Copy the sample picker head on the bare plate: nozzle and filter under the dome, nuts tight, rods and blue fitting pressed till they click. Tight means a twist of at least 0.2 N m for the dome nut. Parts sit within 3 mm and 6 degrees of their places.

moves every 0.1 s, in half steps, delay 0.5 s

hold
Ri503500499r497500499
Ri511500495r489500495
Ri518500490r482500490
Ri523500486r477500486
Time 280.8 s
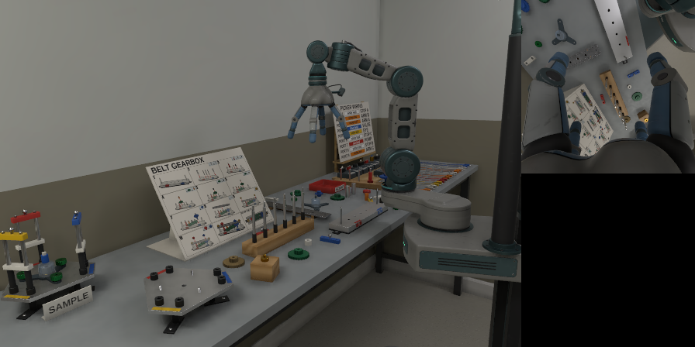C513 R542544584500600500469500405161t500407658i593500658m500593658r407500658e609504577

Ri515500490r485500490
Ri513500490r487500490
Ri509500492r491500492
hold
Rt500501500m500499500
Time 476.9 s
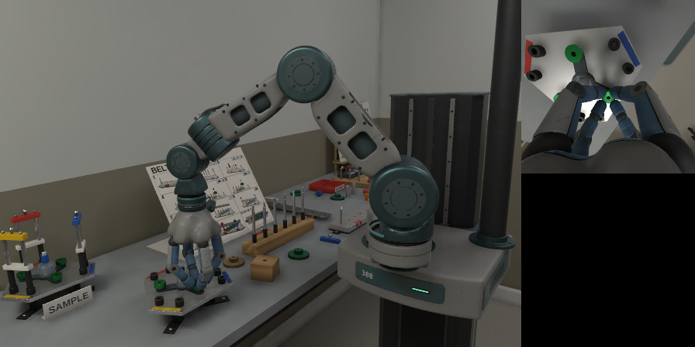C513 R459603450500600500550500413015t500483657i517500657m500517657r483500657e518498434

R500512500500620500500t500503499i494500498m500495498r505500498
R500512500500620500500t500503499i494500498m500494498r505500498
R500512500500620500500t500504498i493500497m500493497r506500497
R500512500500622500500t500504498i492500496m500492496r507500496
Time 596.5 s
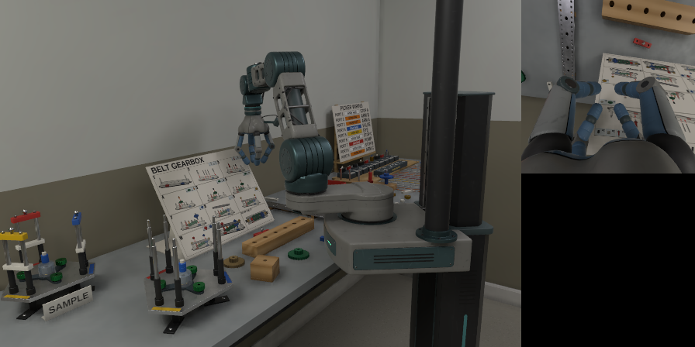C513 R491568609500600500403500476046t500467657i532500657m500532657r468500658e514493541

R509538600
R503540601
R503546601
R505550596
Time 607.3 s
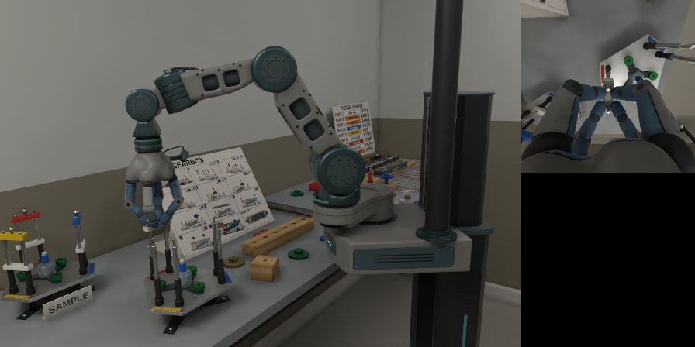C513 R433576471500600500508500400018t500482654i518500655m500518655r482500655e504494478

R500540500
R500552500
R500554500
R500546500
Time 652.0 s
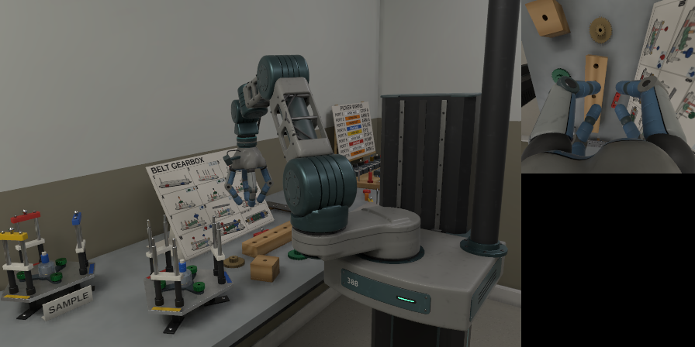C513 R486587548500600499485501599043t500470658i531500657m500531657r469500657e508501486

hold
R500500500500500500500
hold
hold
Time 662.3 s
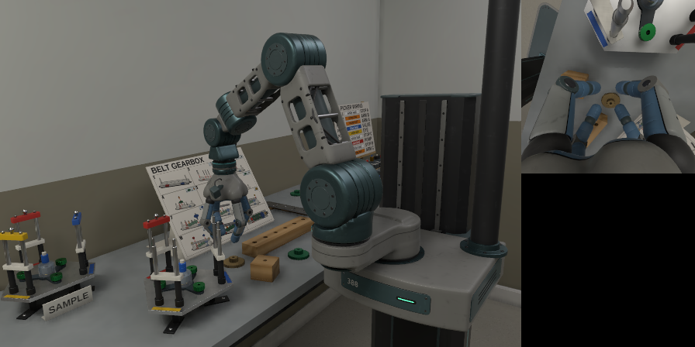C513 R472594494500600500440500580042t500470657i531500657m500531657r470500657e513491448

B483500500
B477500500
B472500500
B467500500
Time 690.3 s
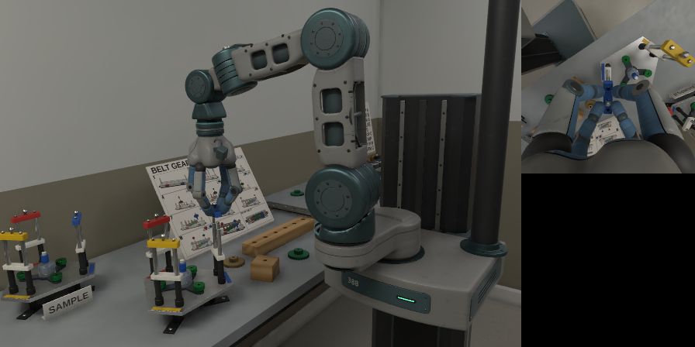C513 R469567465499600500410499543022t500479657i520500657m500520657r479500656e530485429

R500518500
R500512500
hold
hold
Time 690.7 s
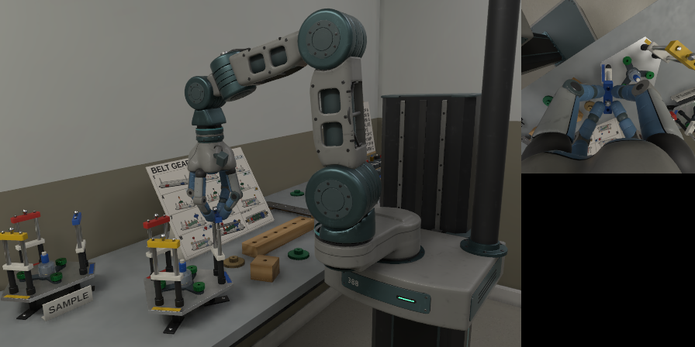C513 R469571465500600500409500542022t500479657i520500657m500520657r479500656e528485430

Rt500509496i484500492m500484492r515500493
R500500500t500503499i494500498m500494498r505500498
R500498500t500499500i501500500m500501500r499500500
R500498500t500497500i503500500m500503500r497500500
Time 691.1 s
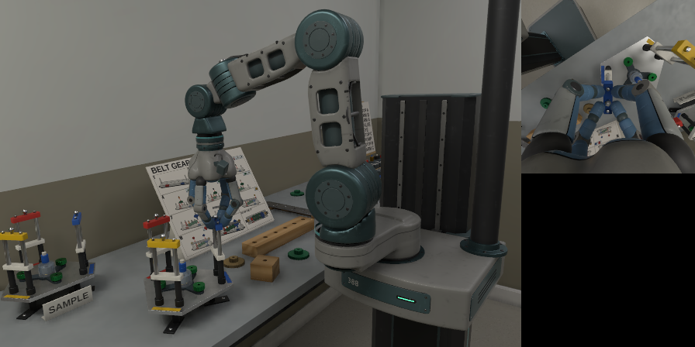C513 R469574465500600500409500542022t500479657i520500657m500520657r479500656e527485431

R500490500t500495500i505500500m500505500r495500500
R500478500t500482500i518500499m500519499r482500500
R502456502t500481500i520500499m500522499r480500500
R510438500t500488500i514500500m500514500r487500500
R528436500t500497500i505500500m500505500r496500500
R551444500500500500500
R569458502
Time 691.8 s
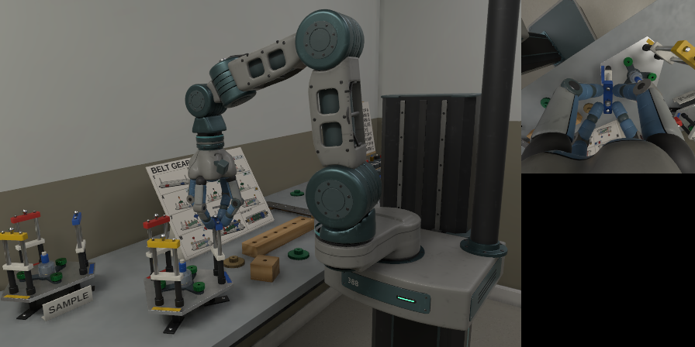C513 R469573465500600500409500542031t500474657i525500657m500524657r474500657e528485430

R579472502
R565484502
R545490501
R522496501
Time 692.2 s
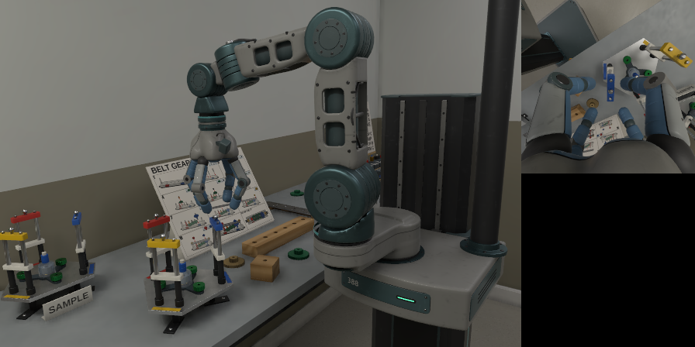C513 R473561465500600500409500542063t500459657i541500657m500541657r459500657e535485426

hold
hold
hold
hold
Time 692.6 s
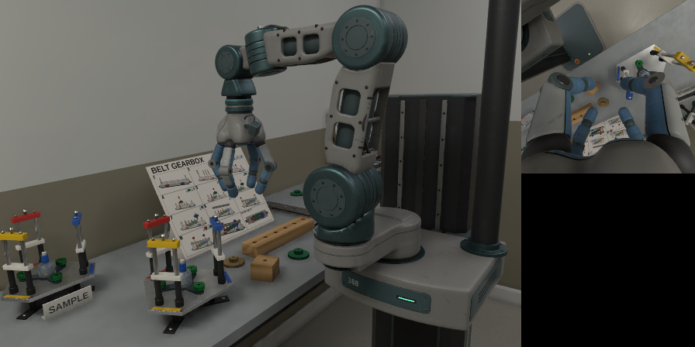C513 R487555465499600500409499542063t500459657i541500657m500541657r459500657e543486418

hold
hold
hold
hold
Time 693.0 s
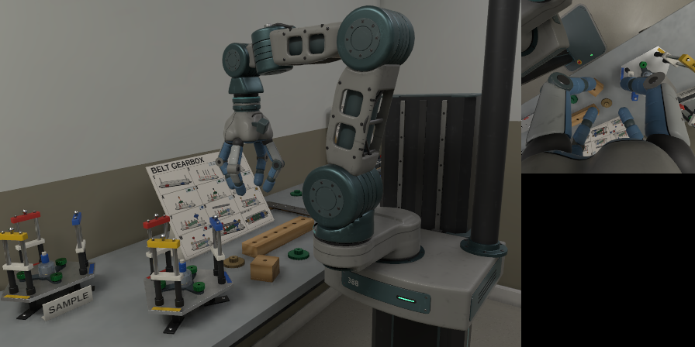C513 R489555465500600500409500542063t500459657i541500657m500541657r459500657e544486418

hold
hold
hold
hold
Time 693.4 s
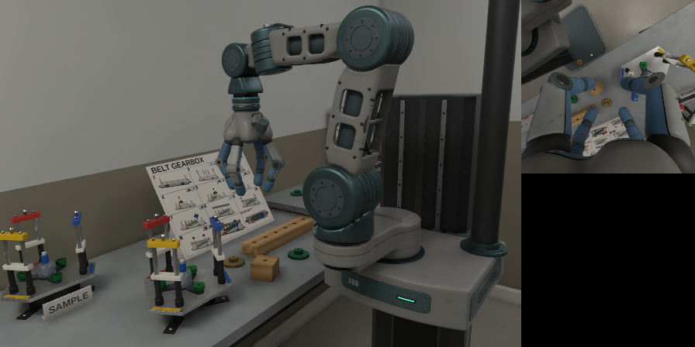C513 R489555465500600500409500542063t500459657i541500657m500541657r459500657e544486418

hold
hold
hold
hold
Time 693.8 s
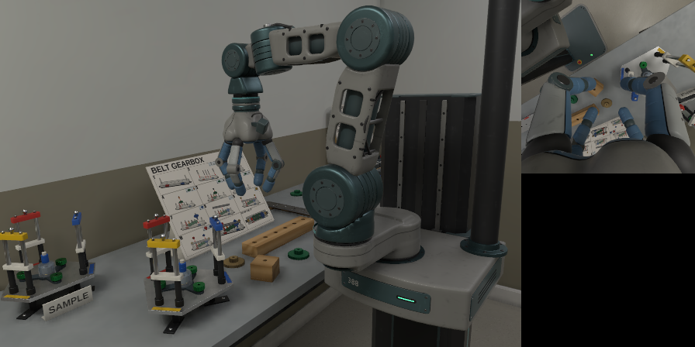C513 R489555465500600500409500542063t500459657i541500657m500541657r459500657e544486418

done
